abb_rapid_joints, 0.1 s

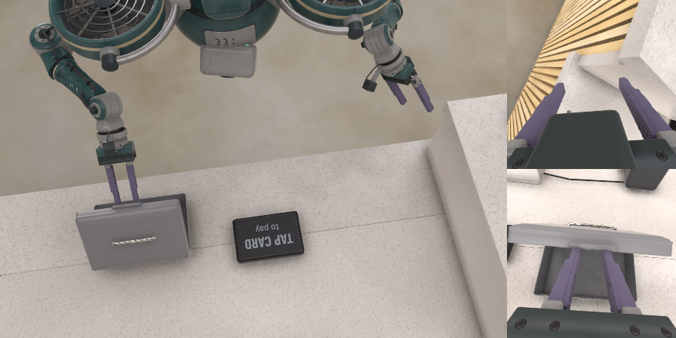R joints 86 75 -90 115 51 -53 -126, 459 -300 194, 73 0 -68, 0 -100 0, 32. L joints -17 65 28 131 -142 103 -36, 294 457 177, 37 50 -78, 67 44 60, 80. Torso joints 648. Camera 908 -19 1302, -40 3 -92, 13 99 -3
T_ROB_R: MoveAbsJ [86.1,74.9,-90.2,115.2,51.2,-53.3,-126.5], vmax, fine, tool0;
T_ROB_R: g_MoveTo 32.0;
T_ROB_L: MoveAbsJ [-16.6,64.8,28.0,131.4,-142.3,103.0,-36.2], vmax, fine, tool0;
T_ROB_L: g_MoveTo 80.0;
Set_torso [648.2];

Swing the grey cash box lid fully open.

T_ROB_R: MoveAbsJ [88.7,69.2,-88.5,106.2,56.9,-54.5,-132.3], vmax, fine, tool0;
T_ROB_L: MoveAbsJ [-16.5,64.8,28.0,131.3,-142.3,103.0,-36.1], vmax, fine, tool0;
